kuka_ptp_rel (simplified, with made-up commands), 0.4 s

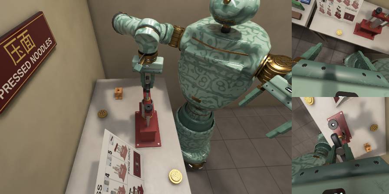R joints 122 34 -88 105 153 -122 -99, 452 -129 333, 0 0 -100, 56 -83 0, 24. L joints 87 69 -31 136 -119 122 -13, 387 249 378, 44 -30 -85, -62 -78 -5, 110. Torso joints 268. Base. Camera 807 177 734, -52 -47 -71, -67 74 0

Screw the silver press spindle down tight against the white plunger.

R: PTP_REL {A1 8.66, A2 -0.69, A3 -11.11, A4 -0.11, A5 -0.33, A6 10.59, A7 36.58}
R: GRIP(16.4)
L: PTP_REL {A1 -0.04, A2 0.05, A3 0.04, A4 0.01, A5 0.04, A6 -0.03, A7 -0.01}
